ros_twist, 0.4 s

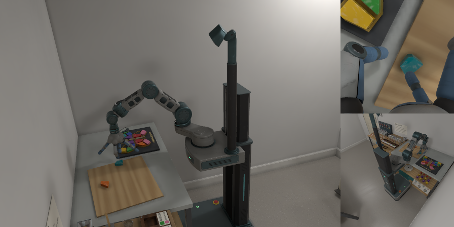R 593 -143 65, 0 0 -100, 24 97 0, 50, tips 0 -35 157, 124 0 138, 0 35 157, -124 0 139. Base. Camera 544 1517 1042, -17 -90 -41, -97 22 -8

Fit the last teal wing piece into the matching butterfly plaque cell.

twist: {linear: {x: 0.011, y: 0.077, z: -0.040}, angular: {x: 0.00, y: 0.01, z: 0.22}}
gripper: {position: 0.050}
thumb: {thumb_x: 0.000, thumb_y: 0.000, thumb_z: 0.000}
index: {index_x: 0.000, index_y: 0.000, index_z: 0.000}
middle: {middle_x: 0.000, middle_y: 0.000, middle_z: 0.000}
ring: {ring_x: 0.000, ring_y: 0.000, ring_z: 0.000}
cmd_vel: {linear: {x: 0.000, y: 0.000}, angular: {z: 0.000}}
